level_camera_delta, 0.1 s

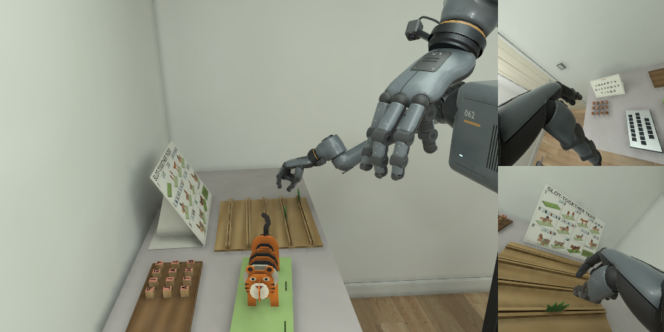R 115 559 1305, -30 95 0, -87 -27 42, 0, tips 17 38 124, 26 72 125, 6 36 73, -13 35 64. L 199 170 493, 0 100 0, 83 0 56, 96, tips 17 13 122, 29 -106 123, 6 -107 125, -18 -107 121. Base. Camera 701, -2 34 94, 100 4 0

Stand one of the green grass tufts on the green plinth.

R501537501500500500501t500500500i500500500m500500500r500500500 L500500500 B500500500
